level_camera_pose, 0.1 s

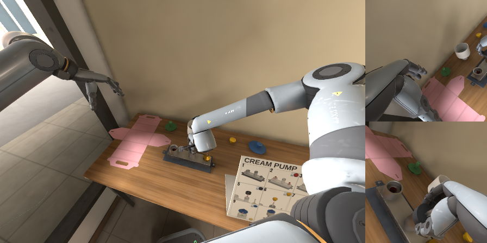R 53 559 383, 0 100 1, -12 -1 99, 44, tips 17 16 124, 26 75 125, 6 77 125, -13 41 63. L -300 270 414, 0 100 0, -52 1 -86, 96, tips 17 13 122, 29 -106 123, 6 -107 125, -18 -107 121. Base. Camera 1506, 0 69 73, 100 0 0
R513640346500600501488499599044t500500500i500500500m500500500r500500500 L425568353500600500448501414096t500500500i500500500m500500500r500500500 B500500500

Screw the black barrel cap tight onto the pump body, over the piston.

R513640346500600501526499597029t501519497i499492499m500489498r500500497
